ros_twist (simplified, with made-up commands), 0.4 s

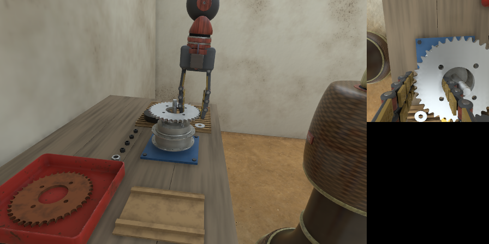R 591 164 141, 1 0 -100, 98 18 1, 50. Camera 465 744 356, 23 -89 -40, -96 -28 6

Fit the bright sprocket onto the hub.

twist: {linear: {x: 0.005, y: -0.001, z: -0.014}, angular: {x: -0.01, y: 0.01, z: 0.02}}
gripper: {position: 0.041}
